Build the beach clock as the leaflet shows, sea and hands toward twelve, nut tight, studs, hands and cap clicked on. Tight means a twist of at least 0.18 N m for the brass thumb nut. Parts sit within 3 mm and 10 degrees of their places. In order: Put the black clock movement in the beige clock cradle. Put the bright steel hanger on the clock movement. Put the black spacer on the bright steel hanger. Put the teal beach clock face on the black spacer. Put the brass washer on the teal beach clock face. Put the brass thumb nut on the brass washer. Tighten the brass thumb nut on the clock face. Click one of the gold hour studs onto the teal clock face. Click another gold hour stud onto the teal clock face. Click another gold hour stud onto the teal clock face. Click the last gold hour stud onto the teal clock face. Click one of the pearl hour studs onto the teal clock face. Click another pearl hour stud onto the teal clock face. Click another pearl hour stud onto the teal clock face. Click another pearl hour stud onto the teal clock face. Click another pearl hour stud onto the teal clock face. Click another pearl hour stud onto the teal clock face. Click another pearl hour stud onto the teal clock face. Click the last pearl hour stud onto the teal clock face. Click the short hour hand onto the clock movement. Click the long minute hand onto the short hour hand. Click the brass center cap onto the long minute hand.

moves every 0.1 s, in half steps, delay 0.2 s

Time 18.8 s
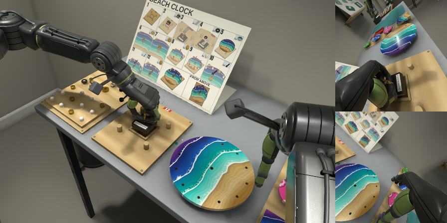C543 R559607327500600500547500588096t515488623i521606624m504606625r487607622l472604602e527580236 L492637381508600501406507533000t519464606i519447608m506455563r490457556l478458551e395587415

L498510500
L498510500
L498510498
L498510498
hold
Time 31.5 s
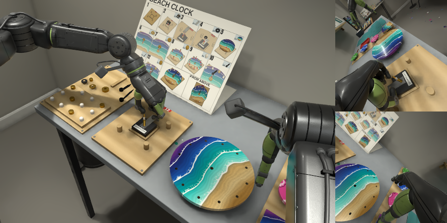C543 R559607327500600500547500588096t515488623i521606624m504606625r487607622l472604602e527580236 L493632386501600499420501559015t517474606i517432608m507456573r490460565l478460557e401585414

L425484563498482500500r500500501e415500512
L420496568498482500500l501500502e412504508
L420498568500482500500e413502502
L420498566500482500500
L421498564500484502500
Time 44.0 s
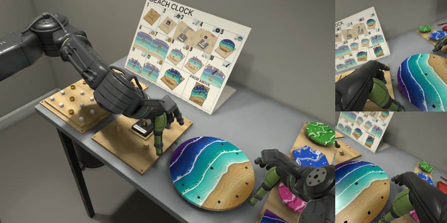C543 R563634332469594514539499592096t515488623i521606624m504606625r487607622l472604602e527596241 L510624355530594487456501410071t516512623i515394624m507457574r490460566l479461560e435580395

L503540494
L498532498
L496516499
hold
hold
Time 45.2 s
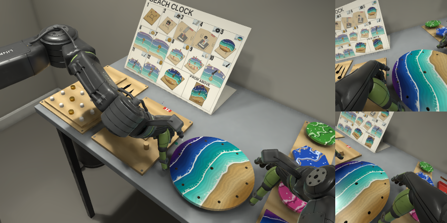C543 R563634332469594514539499592096t515488623i521606624m504606625r487607622l472604602e527596241 L512634353531594487462500408071t516512623i515394624m507457574r490460566l479461560e437585394

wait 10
Rm500498500
Ri498500500m500481499r500489501l500498501
Ri496500500m500456485r500458494l502476507
Ri495500500m502445462r502436467l506446496
Rm502458456r503449447l507439468
Ri498500500m502482468r502476456l504462454
Rl502488463
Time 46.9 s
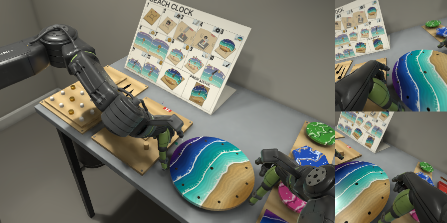C543 R563634332469594514539499592076t515488623i517605624m505553600r488550603l476563606e527596241 L512634353531594487462500408071t516512623i515394624m507457574r490460566l479461560e437585394

Rm500499494l500500483
Rm500500496r500501495l501500494
Rr500500498
Rr500500498
Rr500500499
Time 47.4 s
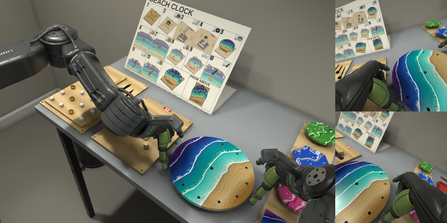C543 R563634332469594514539499592072t515488623i516605624m506544575r490540568l479539560e527596241 L512634353531594487462500408071t516512623i515394624m507457574r490460566l479461560e437585394

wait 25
R494512499 L498512500
R492526499 L498526502
R494532499 L498534502
R494530499 L500532500
R489520502 L505522497
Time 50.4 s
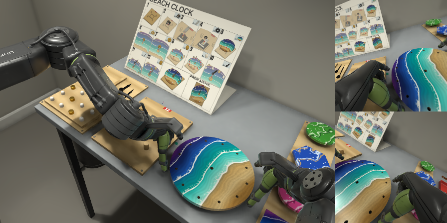C543 R563638332468594514539499592072t515488623i516606624m506544575r490540567l479539559e527598240 L512638353531594487462500408071t516512623i515394624m507457574r490460566l479461560e437588394

R483506505 L511508496
R481498507 L513500494
R481498507 L511498492
L507498493
hold
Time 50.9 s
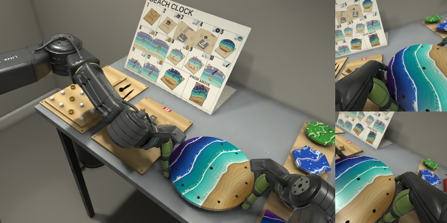C543 R560642333469594514539499592073t514487623i513607623m506544575r490540567l479539559e527600239 L515642353531594487462500408072t513513622i514394623m507457574r490460566l479461560e439590391

Ri504498501 Li503501501
Rt503501501i504497502 Lt505498501i504502501
Ri505497502 Lt506498501
Rt504502501 Li504502501
R487498506t505503501i505496502 L505496497t507497501
R487494506 L505492497i504502501
R485486506i505495502 L505484497t508496501
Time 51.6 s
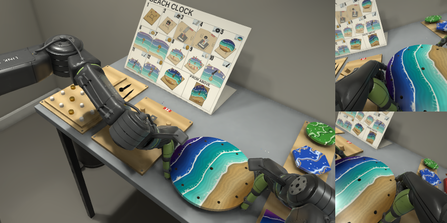C543 R560642333469594514540499592075t513486622i514608623m506544575r490540567l479539559e527600239 L515642352531594487462500407073t512514622i514394623m507457574r490460566l479461560e440590391

R485474506t505504501 L505470497i505502502e505478497
R485462506t506504502 L503458496t510496501
R483454507t506505502i506496502 L502450498i505503502
R480450509 L502446500t511497501
R476450512500498500500t505506502 L499446508500504498500t512498501i504506502
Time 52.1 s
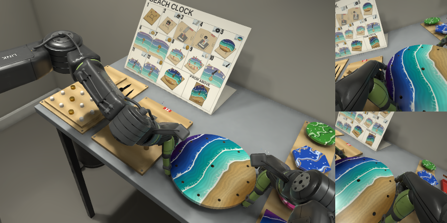C543 R560636333469594515541499591074t514485622i514605624m506544575r490540567l479539559e527597239 L515637352531594487462499408072t512511622i515392623m507457574r490460566l479461560e439586392

R464462512500506500500t505506502 L493458519500512498500
R453474513500514500500i507497501 L489472531500518498500t512497501
R443486513500518502500t506506502e497486479 L483484540500524500500t512496501i503505502
R439492516500522502500t506507502e497486481 L481490543498526500500i503505502
R434496518500522500500e498484486 L482492546498526498500i503507502
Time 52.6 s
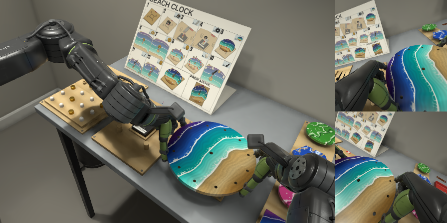C543 R555627334471594517549499587073t514486622i514606624m506544575r490540567l479539559e527593235 L512628358529594484453500412072t513513622i516395623m507457574r490460566l479461560e431582399

R432498519500522500500t506507502e499490494 L482494546498526498500i503508503e442500535
R432496519500522500500 L483492544498526498500t510496501i503509503
R430496521500522500500 L483490542500526498500i503510503
R429498523500522500500 L483494540500528498500t509496501i503511503
R429496525500522500500 L483494540498528498500t509496501i503511503
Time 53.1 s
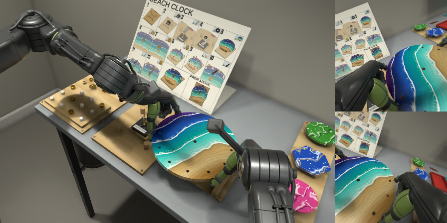C543 R542627337476594524569500572072t515488623i515606624m506544575r490540567l479539559e526590232 L505627371525594477433500426071t513513622i516396624m507457574r490460566l479461560e413583410

R429496525500522500500 L484494538498526498500t508496501i503511503
R431496525502522500500t506505501 L484494536498526500500i503512503
R431496525502522500500t506504500 L486494534500528500500t507496501
R431496525500522500500t505504500 L487494532500528498500
R431496527500522500500t506503501i505498501e505492566 L485494530498528498500i502510503e469496505
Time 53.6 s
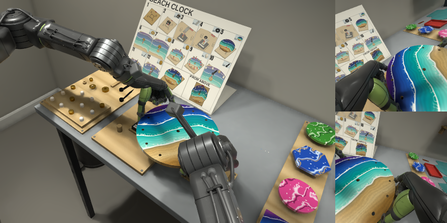C543 R527627341482594529585499553072t516487622i516604624m506544575r490540567l479539559e527590239 L500627383518594472416499445070t513513622i516398625m507457574r490460566l479461560e399585414

R430496529500522500500t504503501e504490576 L485494528498528498500e477498504
R430494529500522500500t502503501 L487494528500528498500
R432496529500522500500t503504500i505499500 L488496526500528500500t507495500
R432496531500522500500i504500500 L488494524498528500500t506495501i503510502
R432496531500524500500 L486494522498528498500t507495501i503509502
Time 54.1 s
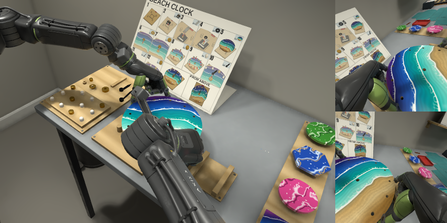C543 R511627347490594533595500531070t515489623i516604624m506544575r490540567l479539559e528589258 L495627394510594468405500468070t512513622i515399625m507457574r490460566l479461560e392586415

R432494531500524498500t500503501e475488601 L486496522500528498500t504495501
R436496532500522498500t501502501i504501500e470474594 L487496518500526500500t507495502i504506502e504506501
R443496529500520500500t503502501e466464584 L490494514498524500500t507496501
R456498523502516500500t505502500i504502499e471470562 L493496507500520500500
R475502514502508500500e482476534 L496504497500514500500
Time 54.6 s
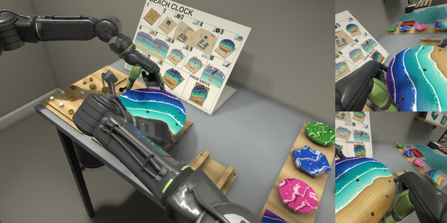C543 R495627354498594534600499507069t514490622i516604624m506544575r490540567l479539559e521584283 L491627404503594466400500491069t512513621i515401626m507457574r490460566l479461560e391588416

R489502508i504502499e491484515 L500504490
R495500505 Li503506501
R497496506500498500500
Ri504503499
Ri503503499
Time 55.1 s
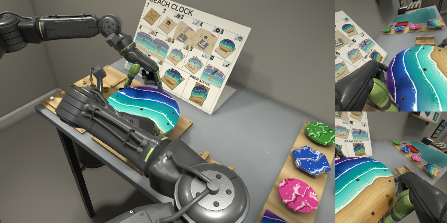C543 R490628356500594534600499500068t515491622i516605624m506544575r490540567l479539559e519581287 L490628406500594466400500498068t513512622i516401625m507457574r490460566l479461560e391589415

hold
Ri503503499 L502496486t506497501i503506502
Ri503503499 Li503507502
R499494504 Li503508502
R504496503500498498500i503502499 L505496485500500498500
R510498500501496496500i503502499e501482494 L509498483501500496500i502508502
R510504500e501482494 L509504483499500496500
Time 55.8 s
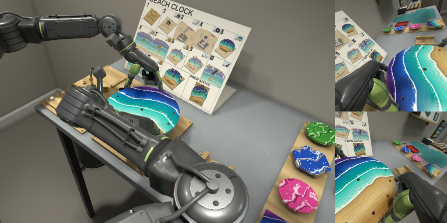C543 R490628356501594533600499501069t515492622i515608623m506544575r490540567l479539559e519581287 L490628406501594466400500498067t513511622i516401625m507457574r490460566l479461560e392589415

R506510501502498498500e498488500 L507510485
R502514502e495498505 L502516486500500498500
R499516504 L500518486
R499516504 L500516486
R499510504 L502510488
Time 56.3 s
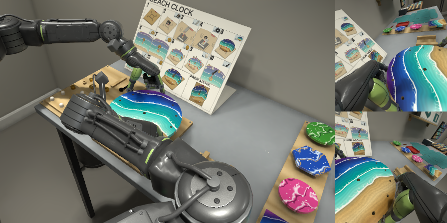C543 R492632356502594534600497502069t514492622i515608623m506544575r490540567l479539559e519579286 L492632405503594466400502497067t513511622i515401625m507457574r490460566l479461560e391591415

R499504504 L502504486
hold
Ri503501499
L500496488
hold
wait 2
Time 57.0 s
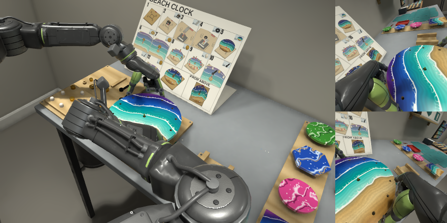C543 R492634356502594534600497502069t514492622i515607623m506544575r490540567l479539559e519580286 L492635405503594466400502497067t513511622i515401625m507457574r490460566l479461560e391592415

Ri503502499
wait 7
Ri503502499
hold
hold
Ri503502499
Ri503502499
Ri503502499
Ri503502499
Ri503502499
Ri503502499
Ri503502499
Ri503502499
R497500504i503502499 L502498486
R497504504502500498500i503502499 L500500486502502498500
R497506504i503502499 L500502488
R497502504i503502499 L500502488
R499498504
hold
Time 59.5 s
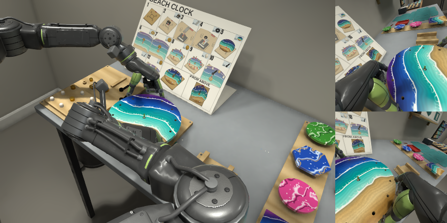C543 R492636356503594535600496502069t514492622i515607623m506544575r490540567l479539559e519582286 L491636405504594467400503497067t513511622i515401625m507457574r490460566l479461560e391593415

R499496504
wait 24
R499496504
R499500504 L502500488
R499506504 L500506488
R499510504502498500500 L500510486
R499510504 L500512486
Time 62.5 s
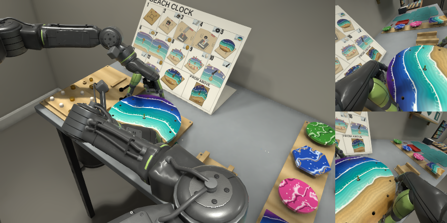C543 R492637356503594535600497502069t514492622i515607623m506544575r490540567l479539559e519582287 L492637405504594467400503497067t513511622i515401625m507457574r490460566l479461560e391593415

R499508504i504503499 L500510486
R499506504 L500506488
R499502504 L500502488
hold
hold
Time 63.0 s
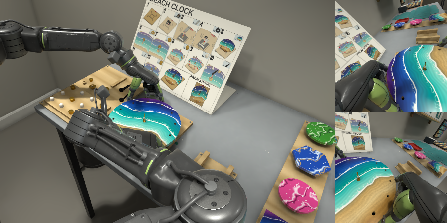C543 R492640356502594535600497502069t515492622i516608623m506544575r490540567l479539559e519584286 L491640405504594467400503497067t513511622i515401625m507457574r490460566l479461560e391595415

R499496496i503501499 L501498496
R500496488 L502498502
R501498484i502501499 L501496508500500500500
R501496484i500502499 L500494510
R500488486t499498501i498501499e503486492 L499486508i499496499
R499476492t497497501i497501500 L500478502t498502501i498489498
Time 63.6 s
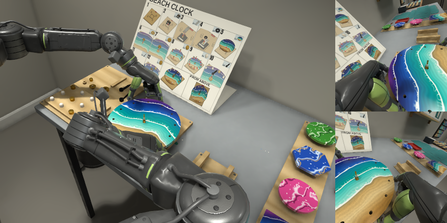C543 R492640354502593535600497503068t519492622i518606624m506544575r490540567l479539559e520585284 L492640407504594467400503497061t518509623i518408627m507457574r490460566l479461560e391595415

R501466496t497497501 L500466500t497503501i498487497
R501462496t498498500i499501499 L500460500t497503500
R501464496t499499500 L500462500
R499474496 L498474498
R498486498 L498486498
